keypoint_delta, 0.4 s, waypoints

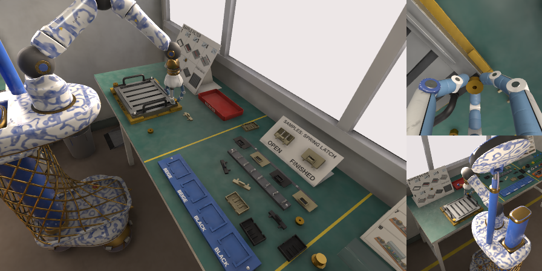R -109 629 987, 1 100 0, 79 0 -61, 20, tips 0 -17 145, 17 8 146, -15 10 146. Base. Camera 677, 4 66 75, 100 -6 0

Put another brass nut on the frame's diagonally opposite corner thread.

R498503501516501494484501504t500507497i487496494m511491494 B500500500
